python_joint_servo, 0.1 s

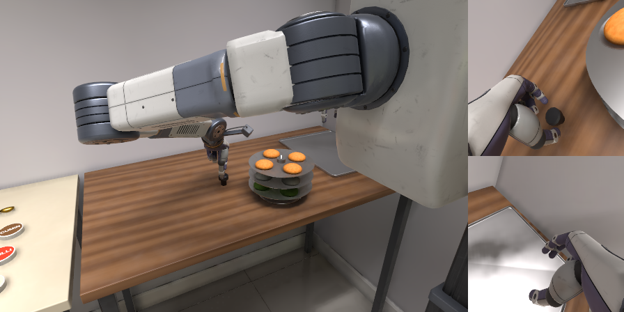R joints 101 39 -122 90 -110 90 -46, 590 -327 155, 0 0 -100, 17 -99 0, 66, tips 15 6 124, 24 87 126, 6 87 125, -10 40 66, -21 39 59. L joints 71 47 -98 101 48 -40 42, 563 146 53, 0 -1 -100, -86 51 0, 30, tips 15 -16 124, 15 -77 125, 6 -44 74, -10 -40 66, -21 -39 59. Torso joints 738. Base. Camera -208 463 484, 83 -38 -42, -43 -90 -3
right.servo_j([1.759, 0.678, -2.126, 1.570, -1.913, 1.570, -0.809])
right.gripper.move(0.066)
right.move_thumb(0.015, 0.006, 0.124)
right.move_index(0.024, 0.087, 0.126)
right.move_middle(0.006, 0.087, 0.125)
right.move_ring(-0.010, 0.040, 0.066)
right.move_little(-0.021, 0.039, 0.059)
left.servo_j([1.239, 0.813, -1.709, 1.755, 0.829, -0.703, 0.735])
left.gripper.move(0.030)
left.move_thumb(0.015, -0.016, 0.124)
left.move_index(0.015, -0.077, 0.125)
left.move_middle(0.006, -0.044, 0.074)
left.move_ring(-0.010, -0.040, 0.066)
left.move_little(-0.021, -0.039, 0.059)
torso.move(0.738)
base.move(0.000, 0.000, 0.000)

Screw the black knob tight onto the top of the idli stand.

right.servo_j([1.760, 0.679, -2.125, 1.572, -1.913, 1.570, -0.808])
right.move_middle(0.006, 0.088, 0.125)
left.servo_j([1.204, 0.800, -1.708, 1.726, 0.792, -0.678, 0.745])
left.move_thumb(0.015, -0.015, 0.124)
left.move_index(0.015, -0.078, 0.125)
